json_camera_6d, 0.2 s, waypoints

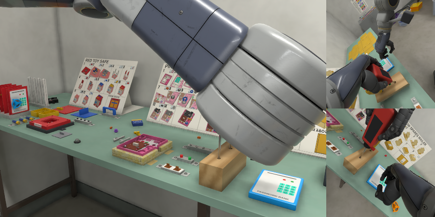R 222 119 686, 1 96 27, 42 -25 87, 4, tips 18 33 106, 18 61 108, 6 44 74, -10 40 66, -21 39 59. L 156 -4 776, -4 97 24, -77 -18 61, 36, tips 16 -21 124, 21 -72 126, 4 -72 126, -11 -71 120, -28 -68 110. Base. Camera 428, -1 -96 -27
{"right": {"position": [0.222, 0.119, 0.686], "rotation": [-0.907, -0.105, 0.409, 0.422, -0.247, 0.872], "gripper": 0.004, "thumb": [0.018, 0.033, 0.106], "index": [0.018, 0.061, 0.108], "middle": [0.006, 0.044, 0.074], "ring": [-0.010, 0.040, 0.066], "little": [-0.021, 0.039, 0.059]}, "left": {"position": [0.156, -0.004, 0.776], "rotation": [-0.635, 0.159, -0.756, -0.772, -0.184, 0.609], "gripper": 0.036, "thumb": [0.016, -0.021, 0.124], "index": [0.021, -0.072, 0.126], "middle": [0.004, -0.072, 0.126], "ring": [-0.011, -0.071, 0.120], "little": [-0.028, -0.068, 0.110]}, "base": [0.000, 0.000, 0.000]}

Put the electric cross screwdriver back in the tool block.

{"right": {"position": [0.222, 0.119, 0.686], "rotation": [-0.907, -0.105, 0.409, 0.422, -0.247, 0.872], "gripper": 0.004, "thumb": [0.018, 0.032, 0.106], "index": [0.019, 0.061, 0.108], "middle": [0.006, 0.044, 0.074], "ring": [-0.010, 0.041, 0.065], "little": [-0.021, 0.039, 0.059]}, "left": {"position": [0.156, -0.005, 0.776], "rotation": [-0.635, 0.160, -0.756, -0.772, -0.183, 0.609], "gripper": 0.020, "thumb": [0.019, -0.064, 0.107], "index": [0.020, -0.047, 0.118], "middle": [0.004, -0.060, 0.122], "ring": [-0.011, -0.065, 0.118], "little": [-0.027, -0.068, 0.110]}, "base": [0.001, 0.000, 0.000]}
